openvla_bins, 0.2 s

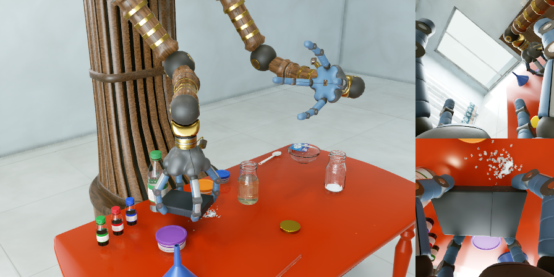R -56 186 1222, 1 93 36, 35 34 -87, 130, tips 0 -78 179, 74 -4 179, -5 71 179, -73 3 179. L 299 -177 1300, -75 1 -67, -66 -12 74, 195, tips 0 110 179, 110 0 179, 0 -110 179, -110 0 179. Camera 689, -2 -93 -37

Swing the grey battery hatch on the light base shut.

129 123 126 128 128 128 149 128 128 128 128 129 128 130 128 128 128 128 129 128 128 128 128 128 128 255 128 128 128 128 128 128 128 128 128 128 128 128
